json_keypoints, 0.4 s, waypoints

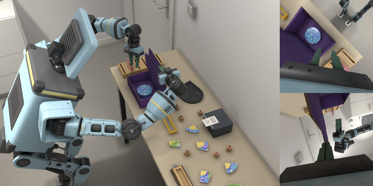R 661 -84 246, -2 98 -19, -100 -2 0, 2. L 566 97 159, -9 -20 -98, -54 83 -12, 32. Base. Camera 138 -1341 1455, 21 67 -72, 94 -34 -4
{"right": {"points": [663.9, -201.4, 269.1, 672.2, -83.4, 246.3, 650.5, -83.9, 246.3]}, "left": {"points": [576.2, 121.3, 276.6, 551.3, 119.2, 156.3, 579.8, 75.7, 162.6]}, "base": [0.0, 0.0, 0.000]}

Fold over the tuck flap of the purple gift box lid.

{"right": {"points": [625.6, -201.5, 258.1, 644.8, -83.0, 245.9, 624.5, -83.5, 233.3]}, "left": {"points": [583.5, 191.9, 297.3, 552.9, 163.8, 181.7, 596.9, 136.0, 188.7]}}
